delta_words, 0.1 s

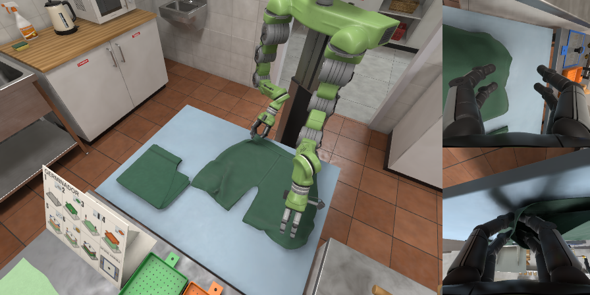R 197 912 827, -47 74 -48, 71 0 -70, 0, tips 18 -8 148, 18 6 148, -18 6 148, -18 -9 148. L 262 827 302, -12 84 -53, -47 -52 -71, 69, tips 18 43 147, 18 -43 147, -18 -43 147, -18 42 147. Base. Camera 1764, 0 77 64, 100 -1 0

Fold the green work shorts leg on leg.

R right 5 down 1 away 10 tipaway 0t501533478i500456466m500456466r500544468 L right 5 away 10 tipaway 0 open 1t500500500i500499500m500500500r500500500 B509505500
